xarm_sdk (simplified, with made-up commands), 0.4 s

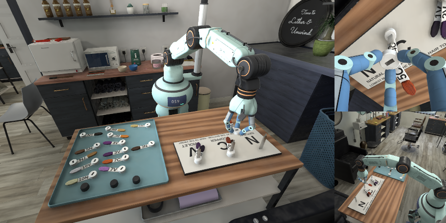R 667 89 160, 0 0 -100, -92 -40 0, 24, tips 0 -21 146, 17 10 147, -16 10 146. Base. Camera 1097 -277 567, -83 16 -53, 21 98 -3
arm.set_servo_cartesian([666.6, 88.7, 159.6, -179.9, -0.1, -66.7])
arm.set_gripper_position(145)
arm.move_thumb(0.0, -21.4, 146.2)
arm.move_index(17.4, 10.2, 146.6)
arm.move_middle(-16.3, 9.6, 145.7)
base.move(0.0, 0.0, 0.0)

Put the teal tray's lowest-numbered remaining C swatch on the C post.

arm.set_servo_cartesian([665.3, 87.9, 130.5, -179.9, -0.1, -66.7])
arm.set_gripper_position(54)
arm.move_thumb(0.0, -4.3, 138.2)
arm.move_index(-2.6, -3.9, 134.5)
arm.move_middle(1.7, -1.4, 134.7)
base.move(-0.1, -0.1, 0.0)
